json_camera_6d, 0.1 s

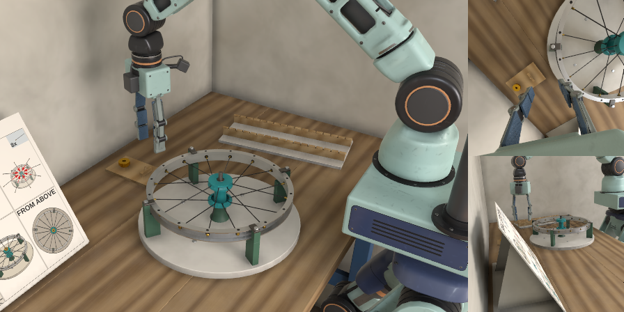R -192 -44 1247, -4 85 52, 62 43 -66, 62. Base. Camera 752, 3 -86 -51
{"arm": {"position": [-0.192, -0.044, 1.247], "rotation": [0.786, -0.298, 0.543, 0.618, 0.427, -0.660], "gripper": 0.062}, "base": [0.000, 0.000, 0.000]}

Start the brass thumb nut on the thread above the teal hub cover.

{"arm": {"position": [-0.231, -0.047, 1.295], "rotation": [0.748, -0.315, 0.583, 0.661, 0.422, -0.621], "gripper": 0.062}, "base": [0.000, 0.000, 0.000]}
